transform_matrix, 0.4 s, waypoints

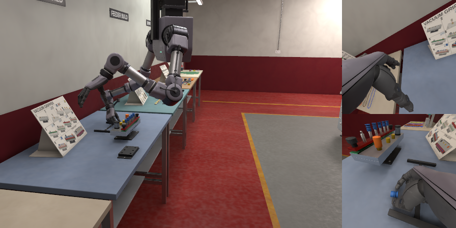R 292 -371 13, -52 15 -84, 46 88 -13, 13, tips 15 27 124, 22 67 125, 5 44 74, -11 40 66, -27 38 59. L 498 375 336, 0 0 -100, -100 0 0, 96, tips 15 12 123, 26 -105 124, 5 -106 125, -16 -106 122, -40 -102 103. Base. Camera 557 1730 615, -30 -92 -24, -95 30 1
right matrix: -0.720 0.457 -0.523 0.292 0.450 0.880 0.150 -0.371 0.529 -0.127 -0.839 0.013; gripper: 0.013; thumb: 0.015 0.027 0.124; index: 0.022 0.067 0.125; middle: 0.005 0.044 0.074; ring: -0.011 0.040 0.066; little: -0.027 0.038 0.059
left matrix: 0.000 -1.000 0.000 0.498 -1.000 0.000 0.000 0.375 0.000 0.000 -1.000 0.336; gripper: 0.096; thumb: 0.015 0.012 0.123; index: 0.026 -0.105 0.124; middle: 0.005 -0.106 0.125; ring: -0.016 -0.106 0.122; little: -0.040 -0.102 0.103
base: 0.000 0.000 0.000

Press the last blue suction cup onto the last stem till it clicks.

right matrix: -0.719 0.457 -0.523 0.292 0.451 0.880 0.149 -0.371 0.529 -0.129 -0.839 0.013; gripper: 0.004; thumb: 0.015 0.034 0.124; index: 0.022 0.062 0.124; middle: 0.005 0.043 0.075; ring: -0.012 0.040 0.066
